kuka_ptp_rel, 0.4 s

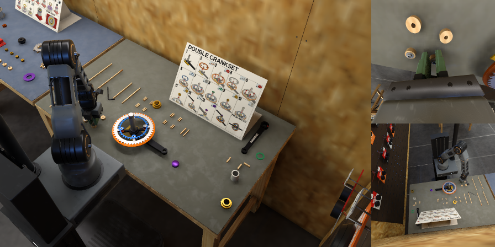R joints -41 34 129 -1 17 14, 316 221 30, 1 0 -100, 46 -89 0, 14. Torso joints 584. Base. Camera -278 -723 1273, 51 36 -78, 58 -82 0

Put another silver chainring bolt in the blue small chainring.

PTP_REL {A1 -0.04, A2 0.63, A3 -0.15, A4 0.00, A5 -0.46, A6 0.04}
